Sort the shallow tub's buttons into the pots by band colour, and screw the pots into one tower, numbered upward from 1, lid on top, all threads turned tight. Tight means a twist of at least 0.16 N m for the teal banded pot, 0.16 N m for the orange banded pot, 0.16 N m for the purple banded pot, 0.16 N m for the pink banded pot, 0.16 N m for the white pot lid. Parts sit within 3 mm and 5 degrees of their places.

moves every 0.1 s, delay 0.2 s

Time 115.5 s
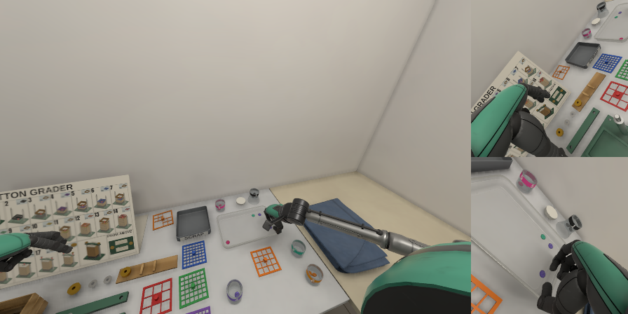C529 R542643363512599504469500595011t518528606i517566608m506543574r490540566l479539559e605576282 L400592291500600500489500401096t515512623i524395624m506394625r490460566l478461560e378542185

R480503522500542499500
R479503522500542499500e433517527
R480503521500540499500
R483502520500536499500
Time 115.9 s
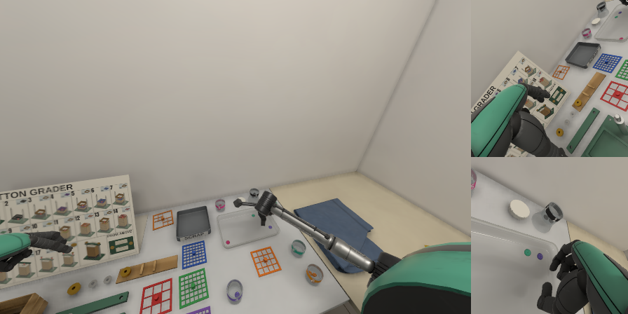C529 R535644372512599496529500596011t518528606i517566608m506543574r490540566l479539560e582594288 L400592291500600500489500401096t515512623i524395624m506394625r490460566l478461560e378542184

R487502514500529499500
R490501510500521499500
R495501505500511499500
R498500502500504499500
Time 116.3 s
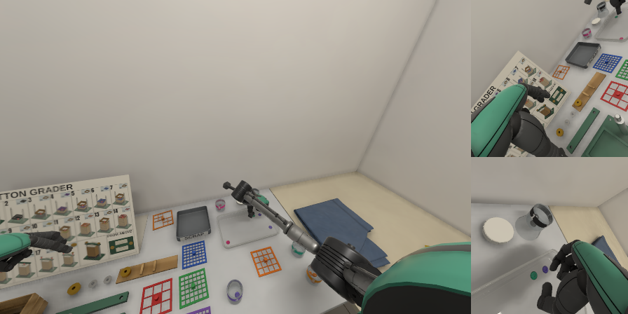C529 R528645380509599491572500570011t518528606i517566608m506543574r490540566l479539560e558595298 L400592291500600500489500401096t515512623i524395624m506394625r490460566l478461560e378542184

hold
hold
R502508500
R503515501
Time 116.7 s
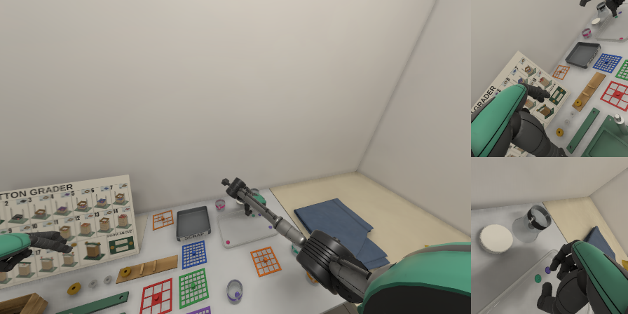C529 R526646381509599490579499562011t518528606i517566608m506543574r490540566l479539560e552593300 L400592291500600500489500401096t515512623i524395624m506394625r490460566l478461560e378542184

R502518500
R500516500
R500513500
R500509500
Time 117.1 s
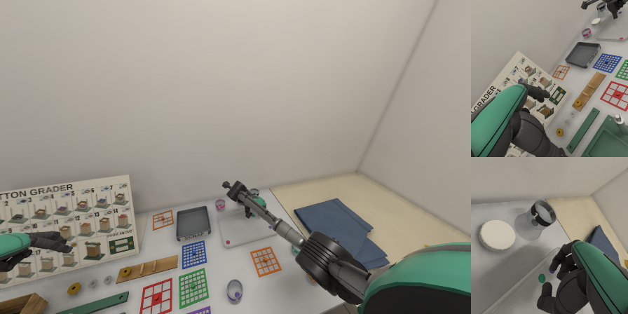C529 R527651381509599489579500562011t518528606i517566608m506543574r490540566l479539560e551594300 L400592291500600500489500401096t515512623i524395624m506394625r490460566l478461560e378542184

R500505500
R500503500
Ri500500501
hold
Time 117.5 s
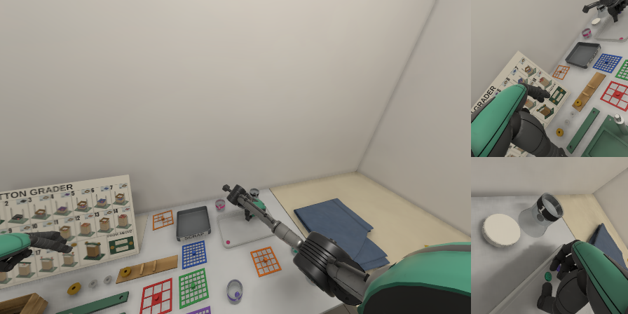C529 R527654381509599490579499562011t518528606i518565607m506543574r490540566l479539560e550594300 L400592291500600500489500401096t515512623i524395624m506394625r490460566l478461560e378542185

Rt499500501
hold
Rt500501501
R500503499t500505500i500496501
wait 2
Ri500496501
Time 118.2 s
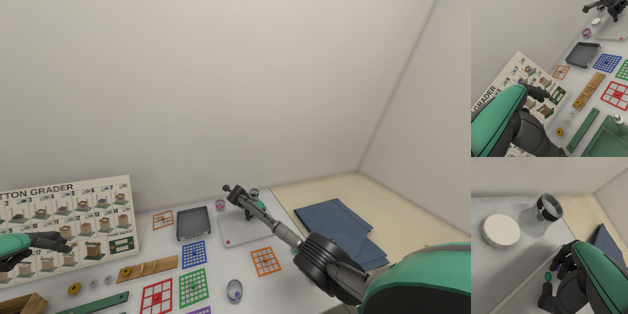C529 R527654382509599490579499562008t517531606i518564607m506543574r490540566l479539560e550594300 L400592291500600500489500401096t515512623i524395624m506394625r490460566l478461560e378542185

Rt500501500i500496501
Rt500501500
Rt500499499i500500501
Rt500501499i500499499m500500498r500500498l500501498
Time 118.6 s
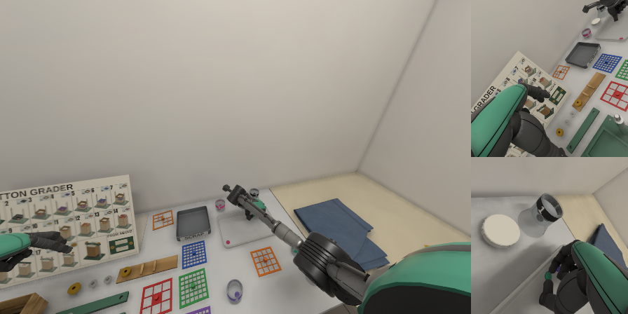C529 R527654382509599490579499562003t517533606i518560607m506543574r490540566l479539560e550594300 L400592291500600500489500401096t515512623i524395624m506394625r490460566l478461560e378542185

R499501499m500500497r500500497l501500497
R499497499t500502500i500498500m500500497
R500492499m500500497r500500497l501500498
R501487500i500498500m500500497l500501498
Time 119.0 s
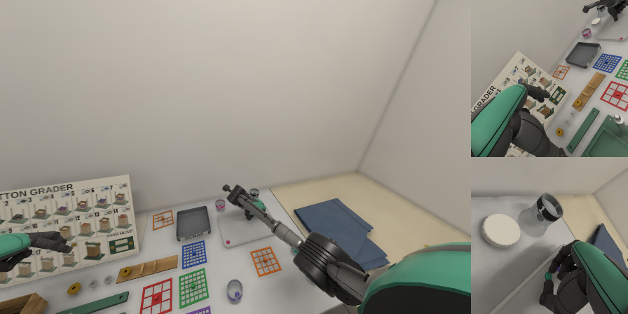C529 R527654381509599490579499562003t517533606i518560607m506543572r490540564l479539557e550594300 L400592291500600500489500401096t515512623i524395624m506394625r490460566l478461560e378542185

R501484500t500502499i500498499m500500497r500501498
R500483500r500501498l500501498
R500489500i500498499m500501498
R500495500
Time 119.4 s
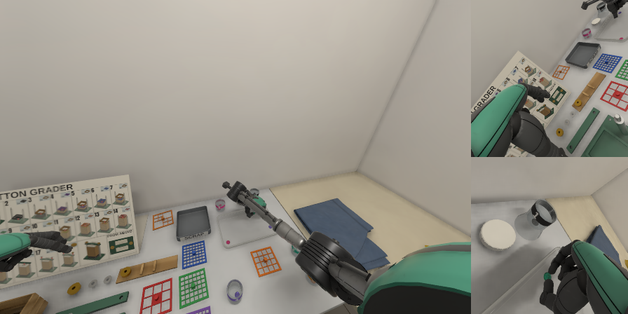C529 R527649381509599490579499562002t517534606i518559607m506543568r490541561l479540555e551594300 L400592291500600500489500401096t515512623i524395624m506394625r490460566l478461560e378542184

R500499500
hold
hold
R502498497
R505495494
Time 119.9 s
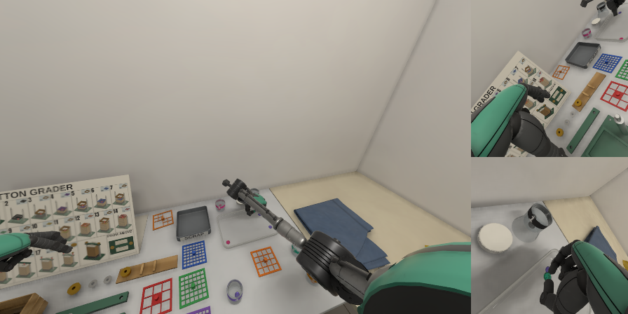C529 R527647381509599490579499562002t517534606i518559607m506544567r490541560l479541554e552594300 L400592291500600500489500401096t515512623i524395624m506394625r490460566l478461560e378542184

R513493485
R522491476499500501500e533508486
R533493464
R540493456
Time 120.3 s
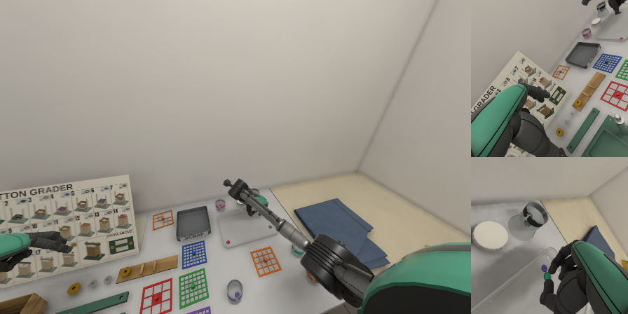C529 R529645378509599490579499562002t517534606i518559607m506544567r490541560l479541554e556595298 L400592291500600500489500401096t515512623i524395624m506394625r490460566l478461560e378542184

R545495450
R546495449499501500500
R544497451e552492461
R540498455e547487464
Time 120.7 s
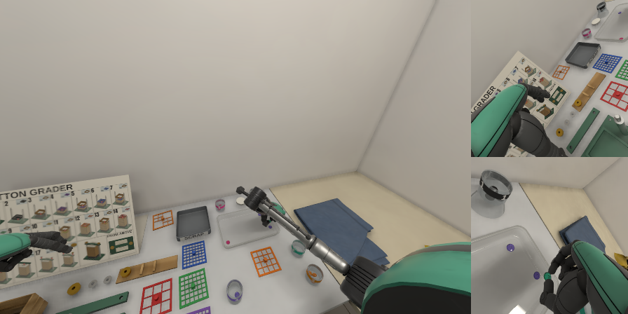C529 R544642362508599490578500562002t517534606i518559607m506544567r490541560l479541554e576599286 L400592291500600500489500401096t515512623i524395624m506394625r490460566l478461560e378542184

R532499464
R523501474
R514501485
hold
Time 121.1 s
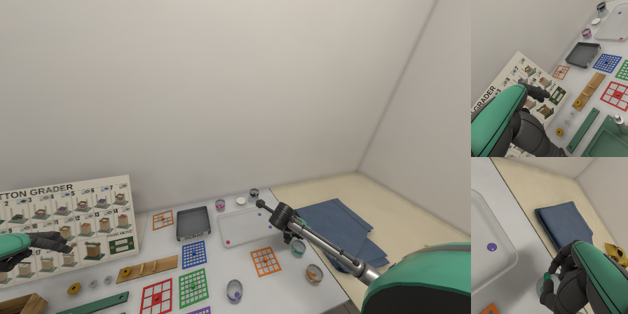C529 R559641344508599490578500562002t517534606i518559607m506544567r490541560l479541554e595595271 L400592291500600500489500401096t515512623i524395624m506394625r490460566l478461560e378542185

R502500499
hold
hold
hold
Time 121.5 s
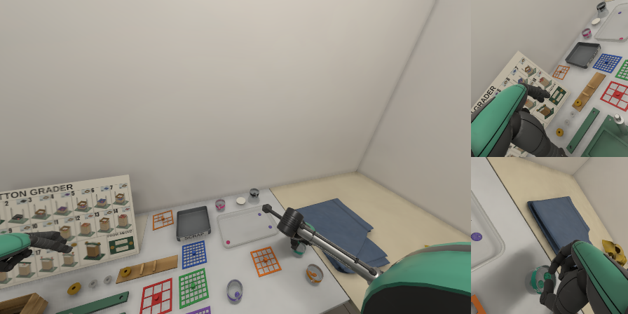C529 R563641340508599489579500562002t517534606i518559607m506544567r490541560l479541554e598593267 L400592291500600500489500401096t515512623i524395624m506394625r490460566l478461560e378542184

Rt500501500
Rt500501500i500499500
Rt500499500i500501500
Rt500498500i500502500
Rt500497500i500503500
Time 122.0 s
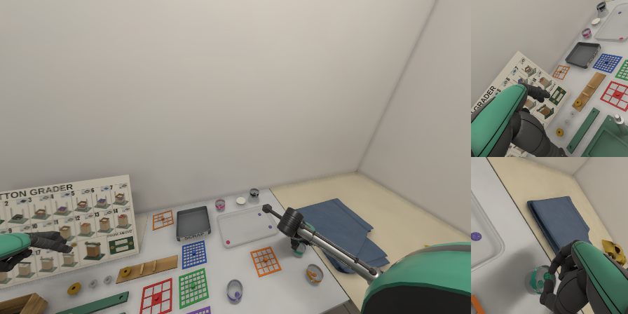C529 R563642340509599489579500562002t517534606i518558607m506544567r490541560l479541554e598593267 L400592291500600500489500401096t515512623i524395624m506394625r490460566l478461560e378542184

Rt500495501i499506500m500499503r500500502l500500502
Rt500496500m500499505r500500503l500499504
Rm500500506r500500503
Rt500499500m500500504l500499503
